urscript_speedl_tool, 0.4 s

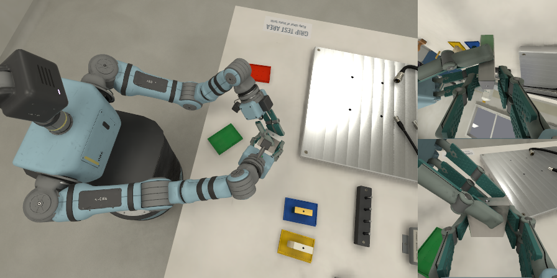R 186 775 242, 47 59 66, 83 -5 -55, 60. L 195 752 256, 52 60 -61, 55 31 77, 37. Camera 935, -1 95 31, 100 1 0

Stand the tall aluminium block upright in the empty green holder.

speedl(in_tool([-0.076, -0.148, 0.016, 0.77, 0.32, -0.28]), a=5) # right
rq_move(150) # right
speedl(in_tool([-0.001, 0.001, -0.177, 0.09, -0.11, 0.01]), a=5) # left
rq_move(116) # left
